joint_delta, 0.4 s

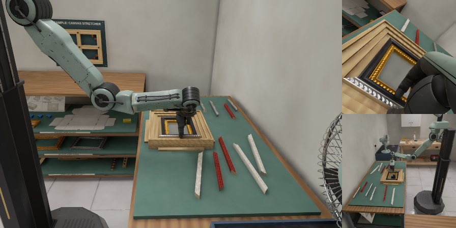R joints 9 34 66 41 -102 -89, 656 46 77, 0 5 -100, 2 100 5, 13, tips 20 33 149, 21 77 150, 8 54 76, -13 52 67. Torso joints 721. Base. Camera 539 -973 614, 6 91 -40, 100 -5 4

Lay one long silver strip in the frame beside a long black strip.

R500501510502491508499t500501500i500501500m500499508r500497509 B500500500
